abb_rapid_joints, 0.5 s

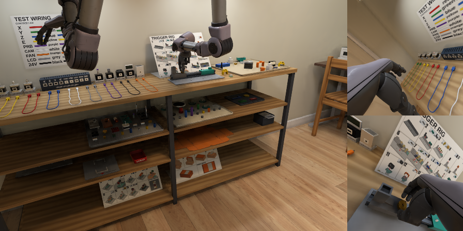R joints -4 9 97 -10 -61 33, 456 -372 915, -1 0 -100, 89 -46 0, 30, tips 14 25 124, 22 69 125, 5 69 125, -12 41 60, -27 38 54. L joints 10 17 130 155 106 -143, 472 334 1141, 12 23 -97, -62 -74 -25, 96, tips 15 12 123, 26 -105 124, 5 -106 125, -16 -106 122, -40 -102 103. Torso joints 701. Base. Camera -724 543 1236, 75 -53 -39, -59 -81 -5
T_ROB_R: MoveAbsJ [-3.8,9.4,97.0,-9.9,-61.4,32.6], vmax, fine, tool0;
T_ROB_R: g_MoveTo 29.6;
T_ROB_R: Set_thumb [14.3,24.5,123.7];
T_ROB_R: Set_index [22.4,68.8,124.5];
T_ROB_R: Set_middle [5.0,69.5,125.0];
T_ROB_R: Set_ring [-11.5,40.8,60.1];
T_ROB_R: Set_little [-27.3,38.4,54.2];
T_ROB_L: MoveAbsJ [10.3,16.5,130.1,155.2,106.1,-143.4], vmax, fine, tool0;
T_ROB_L: g_MoveTo 96.0;
T_ROB_L: Set_thumb [15.0,12.0,123.1];
T_ROB_L: Set_index [25.9,-105.4,124.4];
T_ROB_L: Set_middle [5.0,-106.2,125.3];
T_ROB_L: Set_ring [-16.1,-106.3,121.7];
T_ROB_L: Set_little [-39.7,-102.0,103.2];
Set_torso [701.2];
Set_base [0.0,0.0,0.0];

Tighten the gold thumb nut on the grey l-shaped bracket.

T_ROB_R: MoveAbsJ [-5.0,23.1,98.7,31.3,-56.6,-13.4], vmax, fine, tool0;
T_ROB_R: g_MoveTo 31.7;
T_ROB_R: Set_thumb [15.3,23.5,124.8];
T_ROB_R: Set_index [22.5,70.8,125.5];
T_ROB_R: Set_middle [5.0,70.2,125.0];
T_ROB_R: Set_ring [-11.5,39.9,65.1];
T_ROB_R: Set_little [-27.3,37.4,59.2];
T_ROB_L: MoveAbsJ [10.2,16.5,130.2,155.1,106.1,-143.4], vmax, fine, tool0;
Set_base [0.0,-0.2,0.0];
